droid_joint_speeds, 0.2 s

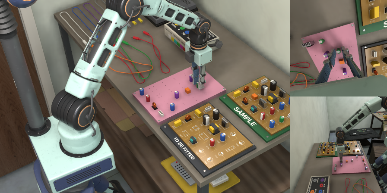R joints -26 44 -15 88 14 50 1, 567 148 28, 0 0 -100, 8 -100 0, 25. Torso joints 363. Camera -176 -1094 1312, 28 68 -68, 89 -44 -7

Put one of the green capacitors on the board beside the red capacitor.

[0.00, 0.01, 0.00, 0.00, 0.00, 0.00, 0.00, 0.93, 0.000]
